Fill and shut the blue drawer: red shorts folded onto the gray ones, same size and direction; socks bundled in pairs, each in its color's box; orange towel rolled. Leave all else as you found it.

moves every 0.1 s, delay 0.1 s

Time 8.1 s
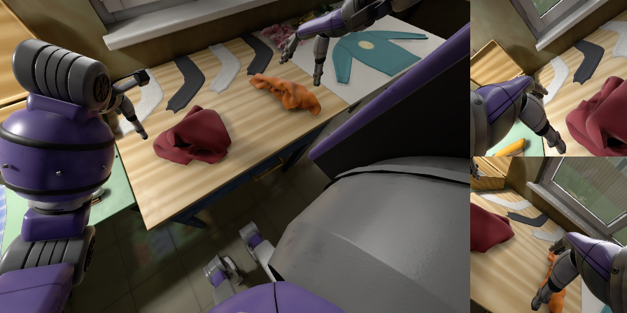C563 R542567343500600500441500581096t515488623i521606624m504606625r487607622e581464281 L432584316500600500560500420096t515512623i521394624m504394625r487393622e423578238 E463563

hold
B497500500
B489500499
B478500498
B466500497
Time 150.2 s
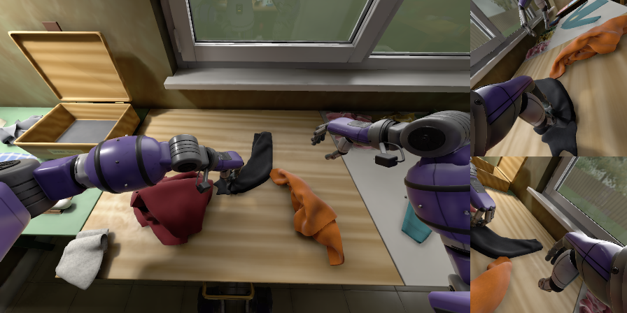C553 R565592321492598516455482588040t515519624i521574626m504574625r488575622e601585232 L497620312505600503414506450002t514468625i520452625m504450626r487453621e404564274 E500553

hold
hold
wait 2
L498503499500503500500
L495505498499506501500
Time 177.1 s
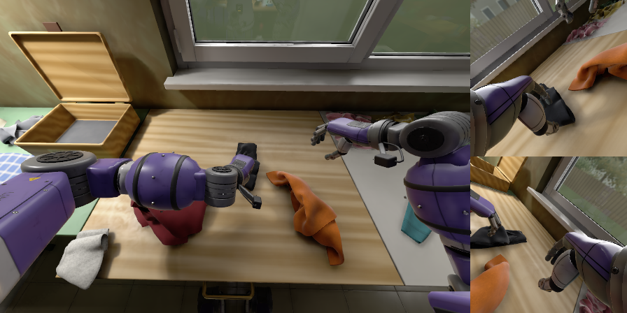C553 R565592321492598516455482588040t515519624i521574626m504574625r488575622e601585232 L508620313506599516462517409040t515480624i521426625m504425625r488425621e420568282 E500553

L501513500
L500508500
hold
hold
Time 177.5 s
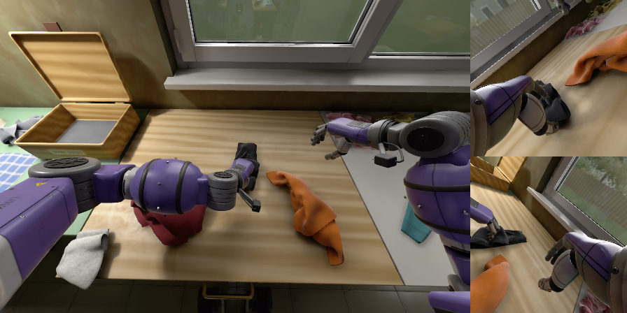C553 R565592321492598516455482588040t515519624i521574626m504574625r488575622e601585232 L508625313506599516462517409040t515480624i521426625m504426625r488425621e420571281 E500553

hold
Lt500495500i500505500m500504500r500505500
hold
Lt500495500i500505500m500504500r500505500
Lt500496500i500505500m500504500r500505500
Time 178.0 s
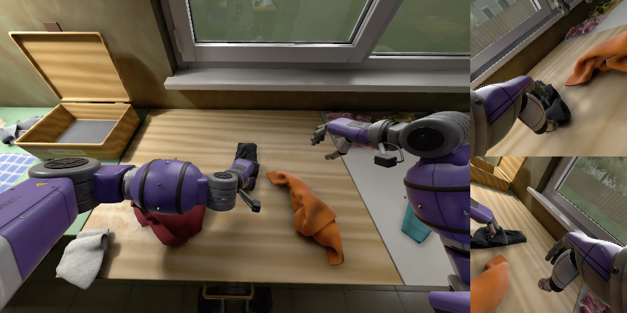C553 R565592321492598516455482588040t515519624i521574626m504574625r488575622e601585232 L508625313506598516462518409033t515476624i521429625m504429625r488429621e420571281 E500553

Lt500496500i500506500m500504500r500505500
Lt500496500i500506500m500504501r500505500
Lt500496500i500506500m500504501r500505500
Lt500496500i500507499m500505500r500505500
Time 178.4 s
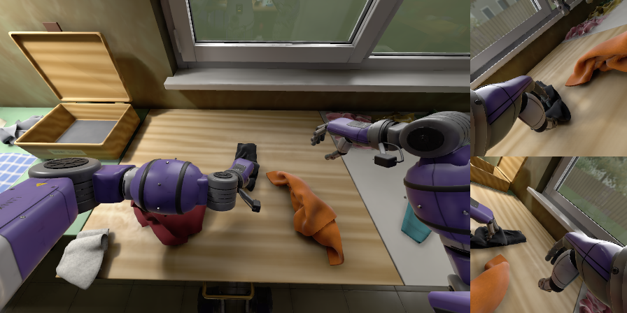C553 R565592321492598516455482588040t515519624i521574626m504574625r488575622e601585232 L508625313507598517462518409024t515472624i521434626m504433625r488435622e420571281 E500553

Lt500496500i500508499m500506500r500505500
Lt500496500i500507500m500506500r500505500
Lt500495500i500506500m500506500r500505500
Lt500494499i500507499m500506499r500505500
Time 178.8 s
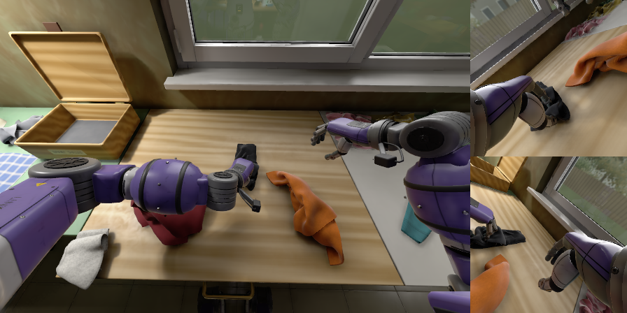C553 R565592321492598516455482588040t515519624i521574626m504574625r488575622e601585232 L508625313507598517462518409015t516468625i521440626m504438626r488441622e420571281 E500553

L499503499499500500500t499494499i500508499m500507499r500506500
Lt499494499i500508499m500506499r500506500
Lt499495500i500508499m500506500r500506500
Lt500495500i499503499m501506500r500506499
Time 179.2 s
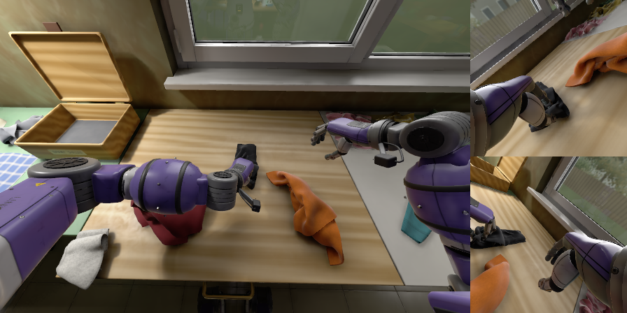C553 R565592321492598516455482588040t515519624i521574626m504574625r488575622e601585232 L508624313507598516462518409005t515465625i522445627m503444625r488448622e420570281 E500553

Lt500493500i499502499m501506500
Lt500497499m500507499
Lt500494498i500501499m500505499r500501500
Lt501487496i500507498m500503498
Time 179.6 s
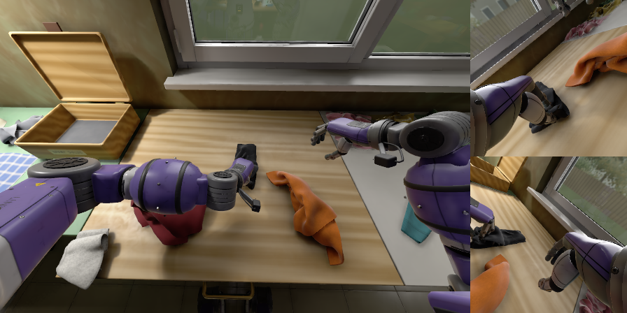C553 R565592321492598516455482588040t515519624i521574626m504574625r488575622e601585232 L508625313507598516462518409003t515466626i521449626m504448626r488453621e420570281 E500553

Lt501481494i500510496m501504497
Lt502477493i499511496m501505497
hold
hold
hold
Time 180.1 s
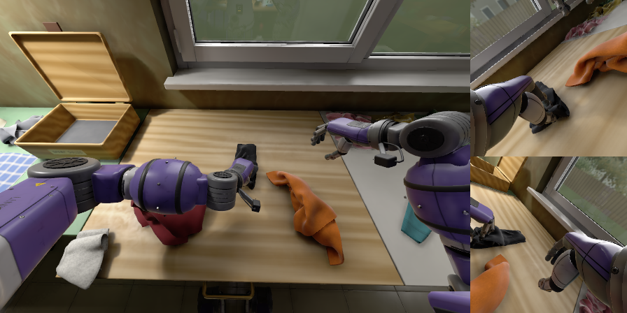C553 R565592321492598516455482588040t515519624i521574626m504574625r488575622e601585232 L508625313507598516462518409001t515464626i521448626m505449626r487453622e420570281 E500553

hold
L499499499498499501500
L499494499496498501500e502493506
L499490499494497502500
L499487500493496503500
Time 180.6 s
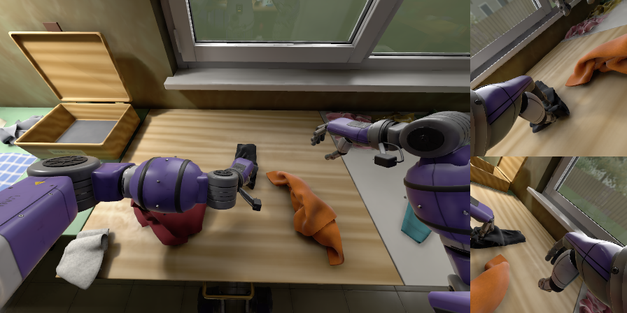C553 R565592321492598516455482588040t515519624i521574626m504574625r488575622e601585232 L508623312506599514463515408000t515464626i521448626m505449626r487453622e420569282 E500553

L500487501492496503500
L501488502492496503500
L501489504492497503500
L501490506492497502500
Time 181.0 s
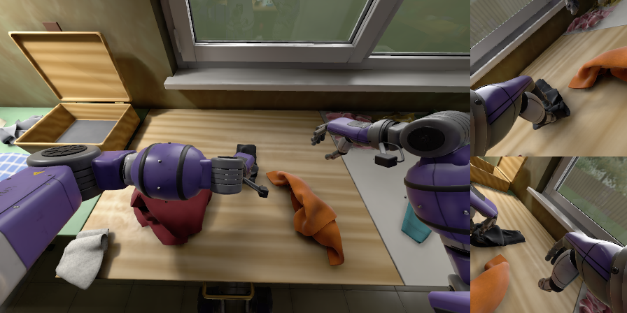C553 R565592321492598516455482588040t515519624i521574626m504574625r488575622e601585232 L508618312501600503468503405000t515464626i521448626m505449626r487453621e423565285 E500553

L501492507492497502500
L501493508492497503500
L501496508492497503500
L501498508492497502500
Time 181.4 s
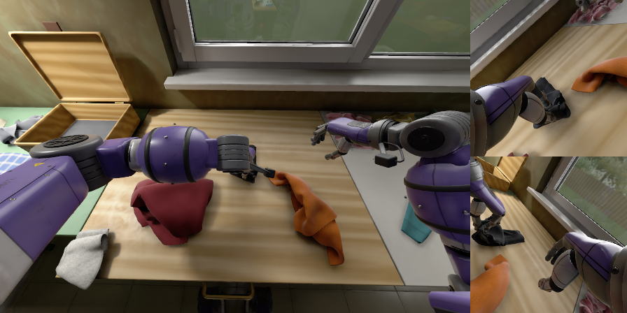C553 R565592321492598516455482588040t515519624i521574626m504574625r488575622e601585232 L508614315498600490473490404000t515463626i521448626m505449626r487453621e426562289 E500553

L501499510492497502500
L501500511492497502500e509493506
L502500512492498502500
L502500513493498502500
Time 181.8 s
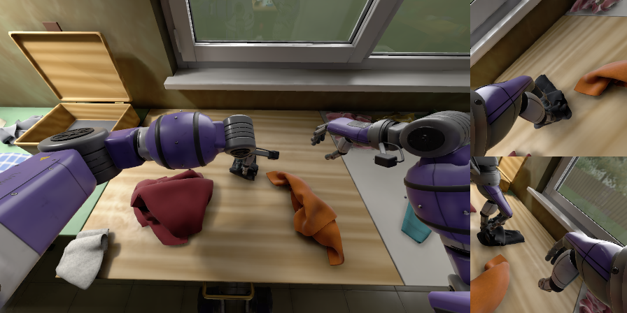C553 R565592321492598516455482588040t515519624i521574626m504574625r488575622e601585232 L508614318495597478478477405000t515463626i521448626m505449626r487453621e430560291 E500553

L502500513492497502500
L502501513492497501500
L502501512492498501500
L502502512492498502500
